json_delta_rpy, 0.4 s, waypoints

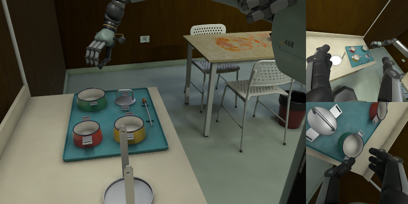R 634 -527 169, 41 39 -83, 60 57 56, 33, tips 0 -13 145, 23 38 147, 0 38 147, -23 38 147. L 412 130 531, 66 -62 -42, -50 -79 37, 126, tips 0 76 145, 23 -74 147, 0 -74 147, -23 -74 147. Base. Camera 700 544 565, -24 -84 -48, -96 27 0

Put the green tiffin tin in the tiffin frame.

{"right": {"position": {"x": 0.8, "y": 1.9, "z": -97.0}, "rotation": {"roll": 0.5, "pitch": -0.2, "yaw": -0.4}, "thumb": {"thumb_x": 0.0, "thumb_y": -0.1, "thumb_z": 0.0}, "index": {"index_x": 0.0, "index_y": 0.7, "index_z": 0.1}, "middle": {"middle_x": 0.0, "middle_y": 0.7, "middle_z": 0.1}, "ring": {"ring_x": 0.0, "ring_y": 0.7, "ring_z": 0.1}}, "left": {"position": {"x": 0.2, "y": -0.3, "z": 0.0}, "rotation": {"roll": 0.0, "pitch": 0.1, "yaw": 0.0}}}
